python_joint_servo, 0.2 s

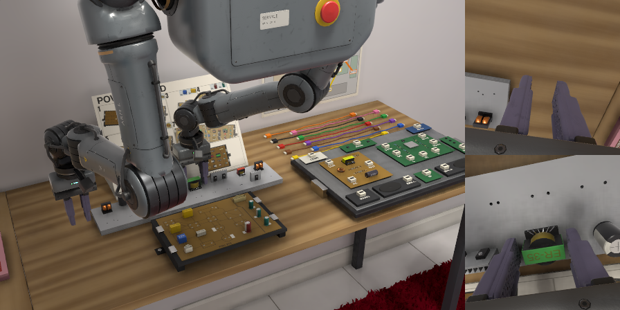R joints 19 -6 -30 52 -14 -71 44, 455 -23 20, 0 0 -100, 0 100 0, 52. L joints -15 -4 11 103 14 -87 -25, 330 321 93, 0 0 -100, -1 100 0, 25. Torso joints 656. Base. Camera -787 451 840, 79 -38 -49, -45 -89 -2
right.servo_j([0.330, -0.101, -0.523, 0.909, -0.251, -1.234, 0.763])
right.gripper.move(0.052)
left.servo_j([-0.260, -0.063, 0.193, 1.796, 0.239, -1.523, -0.436])
left.gripper.move(0.025)
torso.move(0.656)
base.move(0.000, 0.000, 0.000)

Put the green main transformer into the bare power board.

right.servo_j([0.331, -0.102, -0.523, 0.907, -0.249, -1.233, 0.762])
right.gripper.move(0.012)
